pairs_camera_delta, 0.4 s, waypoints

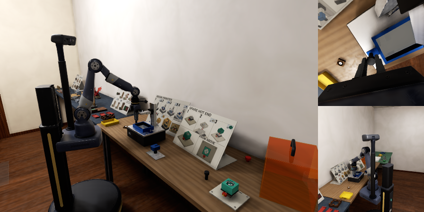R -184 100 1524, 1 96 27, 43 24 -87, 24. Base. Camera 649, -1 -96 -27

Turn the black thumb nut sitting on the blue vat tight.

position x=+1 y=-1 z=+0 rotation rx=+0.0 ry=+0.3 rz=-0.2 grip=+15 | base forward=+0 left=+0 turn_left=+0.0
